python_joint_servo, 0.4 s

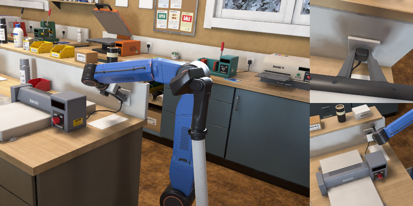R joints -12 -5 108 -53 92 -73, 740 -191 98, 0 -81 -58, -100 -1 1, 35. Camera -279 1011 585, 53 -79 -30, -82 -57 7
arm.servo_j([-0.208, -0.092, 1.887, -0.919, 1.600, -1.278])
arm.gripper.move(0.035)

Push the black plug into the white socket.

arm.servo_j([-0.200, -0.092, 1.897, -0.940, 1.593, -1.273])
arm.gripper.move(0.000)
